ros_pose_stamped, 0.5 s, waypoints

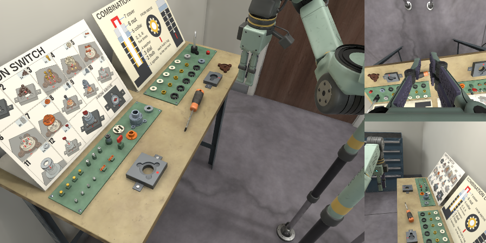R 468 70 1029, 0 0 -100, 2 100 0, 18. Base. Camera 304 697 1457, 36 -61 -71, -84 -53 4
pose: {position: {x: 0.4678, y: 0.0703, z: 1.0289}, orientation: {x: -0.008, y: -1.000, z: -0.002, w: 0.002}}
gripper: {position: 0.0181}
base: {forward: 0.0000, left: 0.0000, turn_left: 0.000}

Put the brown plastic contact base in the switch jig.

pose: {position: {x: 0.5692, y: -0.1014, z: 1.0179}, orientation: {x: -0.018, y: -1.000, z: -0.001, w: -0.002}}
